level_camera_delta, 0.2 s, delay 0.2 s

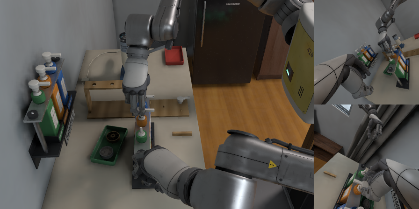R -59 632 706, 0 100 -2, -17 -2 -98, 16, tips 16 35 133, 25 68 135, 7 67 134, -12 47 60. L -20 575 414, -30 91 29, 65 42 -63, 30, tips 15 -28 134, 26 -73 135, 7 -74 135, -11 -43 71. Base. Camera 1638, -1 66 75, 100 2 0

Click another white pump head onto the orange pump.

R501512500500500500484t503538481i497478491m499480490r500500500 L500500500500500500501t500501500m500500500r500500500 B500500500
